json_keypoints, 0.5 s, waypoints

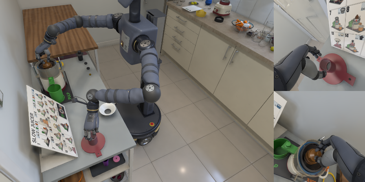R 653 -144 1000, 1 1 -100, 100 0 1, 12, tips 15 32 124, 24 59 125, 6 60 125, -10 42 56, -22 42 51. L 520 436 846, 0 0 -100, -50 -87 0, 54, tips 15 -12 125, 24 -82 125, 6 -82 126, -10 -40 66, -21 -39 59. Base. Camera 560 1033 1718, -34 -63 -69, -90 44 4
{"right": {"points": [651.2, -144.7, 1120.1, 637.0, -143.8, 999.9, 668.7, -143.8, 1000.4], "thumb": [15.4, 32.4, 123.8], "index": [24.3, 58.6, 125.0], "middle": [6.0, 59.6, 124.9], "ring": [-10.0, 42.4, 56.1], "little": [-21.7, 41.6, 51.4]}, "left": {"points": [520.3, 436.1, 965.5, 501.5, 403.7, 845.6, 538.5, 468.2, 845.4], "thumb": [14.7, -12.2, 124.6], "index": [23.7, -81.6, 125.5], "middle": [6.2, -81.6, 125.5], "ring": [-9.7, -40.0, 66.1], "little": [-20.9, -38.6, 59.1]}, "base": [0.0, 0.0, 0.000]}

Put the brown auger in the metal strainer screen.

{"right": {"points": [650.6, -145.0, 1110.3, 642.4, -144.2, 990.1, 662.4, -144.1, 990.4], "thumb": [17.3, 47.5, 119.1], "index": [22.3, 49.6, 122.0], "middle": [5.5, 51.9, 121.1], "ring": [-10.5, 42.0, 56.4], "little": [-21.7, 41.6, 50.4]}, "left": {"points": [520.0, 436.0, 966.0, 501.3, 403.6, 846.1, 538.3, 468.0, 845.9], "thumb": [14.8, -12.1, 124.6], "index": [23.7, -81.8, 125.5], "middle": [6.1, -81.6, 125.7], "ring": [-9.8, -40.0, 65.9], "little": [-20.6, -38.6, 59.1]}}
